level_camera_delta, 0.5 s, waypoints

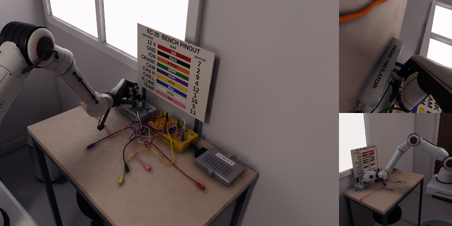R -75 705 1111, 89 32 33, -35 1 94, 0, tips 24 55 154, 26 80 157, 9 64 89, -14 61 79, -31 60 72. Base. Camera 778, 4 57 82, 100 -6 0

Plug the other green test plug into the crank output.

R501505499499500500500t504524486i506475484m500500500r500501500l501500500 B500500500
